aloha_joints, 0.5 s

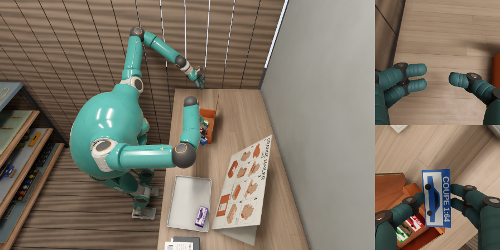R joints 121 39 -79 105 -90 90 51, 456 8 137, 22 -8 -97, -74 -67 -11, 34, tips 0 -26 145, 12 25 147, -12 25 146. L joints 50 126 -49 124 -98 24 -47, 479 459 132, 63 0 -77, 1 -100 1, 28, tips 0 23 130, 12 -22 130, -12 -22 130. Torso joints 419. Base. Camera 421 -687 1030, -3 66 -75, 100 4 -1
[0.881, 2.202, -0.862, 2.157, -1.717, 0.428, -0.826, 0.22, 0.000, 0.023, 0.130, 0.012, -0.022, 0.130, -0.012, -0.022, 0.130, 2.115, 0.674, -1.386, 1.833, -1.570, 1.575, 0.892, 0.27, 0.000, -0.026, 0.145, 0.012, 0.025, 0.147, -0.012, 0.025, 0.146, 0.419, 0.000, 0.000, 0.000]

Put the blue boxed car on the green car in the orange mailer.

[0.881, 2.202, -0.863, 2.157, -1.715, 0.426, -0.828, 0.22, 0.000, 0.024, 0.130, 0.012, -0.021, 0.130, -0.012, -0.022, 0.130, 2.146, 0.364, -1.368, 1.497, -1.618, 1.504, 0.467, 0.15, 0.000, -0.017, 0.143, 0.012, 0.017, 0.145, -0.012, 0.019, 0.145, 0.419, 0.000, 0.000, 0.000]
